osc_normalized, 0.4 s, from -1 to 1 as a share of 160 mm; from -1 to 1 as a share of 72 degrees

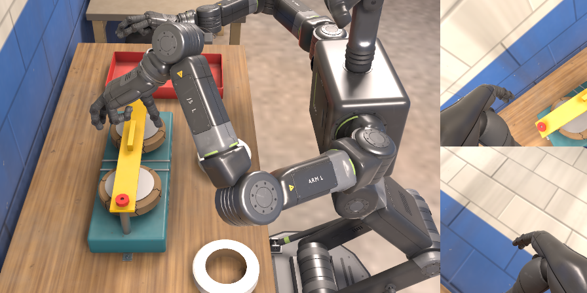R 575 -225 1111, 74 23 -63, 61 17 77, 96, tips 15 -11 123, 24 103 125, 6 105 125, -10 40 66, -21 39 60. L 538 209 1198, 0 0 -100, -100 1 0, 96, tips 15 11 123, 23 -103 125, 6 -105 125, -10 -40 66, -21 -39 60. Base. Camera 396 987 1851, -4 -73 -68, -100 2 4

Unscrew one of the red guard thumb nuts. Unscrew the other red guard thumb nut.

[0.005, 0.005, -0.123, 0.039, 0.148, -0.167, -0.27, 0.001, 0.108, 0.002, -0.001, -0.114, 0.000, 0.000, -0.109, 0.000, 0.000, 0.000, 0.000, 0.000, 0.000, 0.000, 0.043, 0.022, -0.230, 0.002, 0.001, -0.129, -0.27, 0.001, -0.108, 0.002, 0.001, 0.114, 0.000, 0.000, 0.109, 0.000, 0.000, 0.000, 0.000, 0.000, 0.000, 0.000, 0.000, 0.000, 0.000]
